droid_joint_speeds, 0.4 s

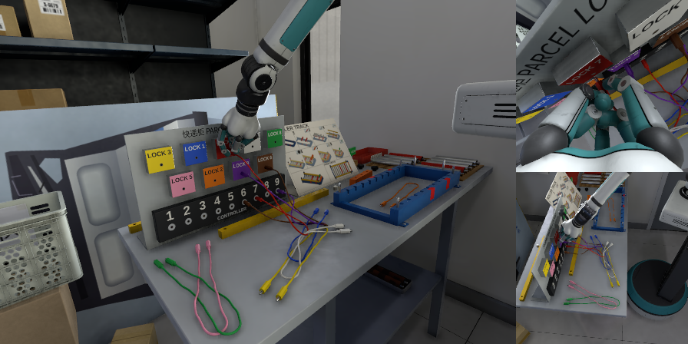R joints -50 48 87 -53 19 -106, 581 528 238, 54 24 -81, -74 -32 -59, 24, tips 0 16 123, 11 -1 146, -15 -20 76, 12 -15 98, -12 -1 146. Torso joints 826. Base. Camera -194 640 386, 94 -23 -27, -25 -97 -7

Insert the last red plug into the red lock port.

[0.01, 0.04, -0.08, 0.10, 0.02, -0.12, 0.80, 0.000, 0.000, 0.000, 0.000, 0.000, 0.000, 0.000, 0.000, 0.000, 0.000, 0.000, 0.000, 0.000, 0.000, 0.000, 0.000, 0.000, 0.000, 0.000]
